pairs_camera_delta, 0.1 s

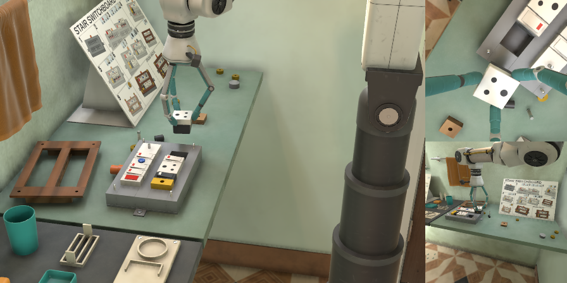R -71 -60 1475, -1 87 50, -100 -5 7, 45, tips 0 -26 197, 27 14 199, -27 14 199. Base. Camera 779, -1 -87 -49

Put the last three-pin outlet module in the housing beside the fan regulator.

position x=-9 y=+35 z=-47 rotation rx=-0.4 ry=+4.8 rz=+3.1 grip=-15 thumb thumb_x=+0 thumb_y=+11 thumb_z=-2 index index_x=-25 index_y=-9 index_z=-8 middle middle_x=+25 middle_y=-9 middle_z=-8 | base forward=+0 left=+0 turn_left=+0.0
